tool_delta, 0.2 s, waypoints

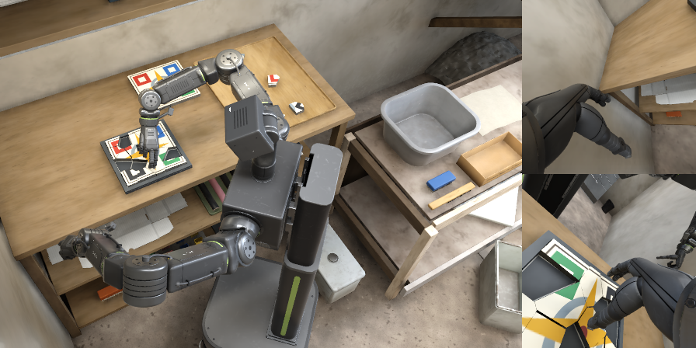R -300 1427 1116, -23 97 -6, 25 0 -97, 76, tips 13 -5 105, 20 84 106, 5 84 105, -8 33 56, -18 33 49. L -446 1382 709, 0 100 1, 91 0 -42, 79, tips 13 7 104, 20 -85 106, 5 -85 105, -8 -34 55, -18 -33 50. Base. Camera 1492, 5 80 59, 100 -6 0

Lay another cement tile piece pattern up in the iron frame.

R543441489509503539501t500500500i500501500m500500500r500500500l500500499 L501500500500500500499t500501500i500501500m500500500r500500500l499500499 B500500500
